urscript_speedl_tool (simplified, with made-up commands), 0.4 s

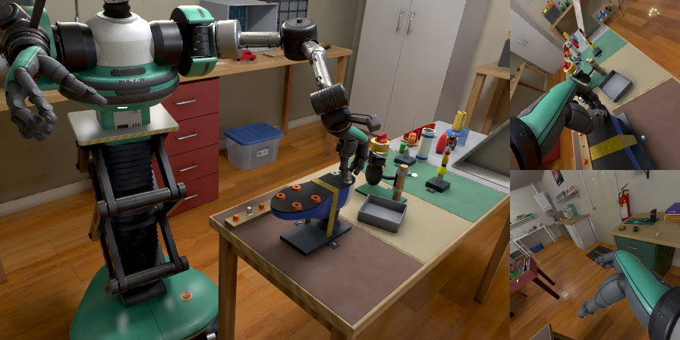R -254 205 557, 81 54 -25, -26 -6 -96, 96, tips 15 -12 123, 21 106 124, 4 106 125, -13 107 122, -28 104 102. L 254 440 857, 0 100 0, -74 0 -68, 21, tips 15 -29 124, 24 -65 125, 7 -65 125, -10 -40 66, -22 -39 59. Base. Camera 614, 2 46 89, 100 -5 0

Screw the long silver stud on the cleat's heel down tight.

right: speedl(in_tool([0.000, 0.000, 0.000, 0.00, 0.00, 0.00]), a=5)
right: rq_move(0)
right: set_thumb([0.000, 0.000, 0.000])
right: set_index([0.000, 0.000, 0.000])
right: set_middle([0.000, 0.000, 0.000])
right: set_ring([0.000, 0.000, 0.000])
right: set_little([0.000, 0.000, 0.000])
left: speedl(in_tool([0.000, 0.001, 0.004, 0.00, 0.00, -1.76]), a=5)
left: rq_move(200)
left: set_thumb([0.000, 0.000, 0.000])
left: set_index([0.000, 0.000, 0.000])
left: set_middle([0.000, 0.000, 0.000])
left: set_ring([0.000, 0.000, 0.000])
left: set_little([0.000, 0.000, 0.000])
set_base([0.000, 0.000, 0.000])
